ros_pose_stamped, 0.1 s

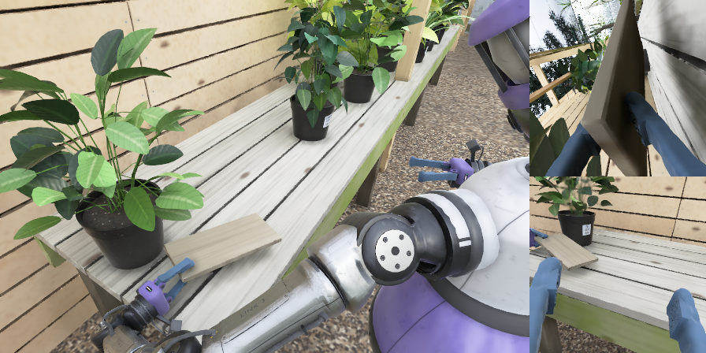R 388 -85 244, 41 91 -7, 89 -42 -19, 100. L 312 567 84, 64 -76 9, 6 -7 -100, 15. Camera -227 489 720, 80 -18 -57, -21 -98 0
right_pose: {position: {x: 0.3880, y: -0.0853, z: 0.2442}, orientation: {x: -0.650, y: -0.335, z: -0.534, w: 0.424}}
right_gripper: {position: 0.1000}
left_pose: {position: {x: 0.3121, y: 0.5666, z: 0.0842}, orientation: {x: -0.230, y: 0.633, z: -0.694, w: 0.253}}
left_gripper: {position: 0.0155}

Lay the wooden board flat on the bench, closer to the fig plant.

right_pose: {position: {x: 0.3877, y: -0.0855, z: 0.2443}, orientation: {x: -0.650, y: -0.335, z: -0.534, w: 0.424}}
left_pose: {position: {x: 0.3123, y: 0.5652, z: 0.0729}, orientation: {x: -0.235, y: 0.646, z: -0.682, w: 0.248}}
left_gripper: {position: 0.0000}
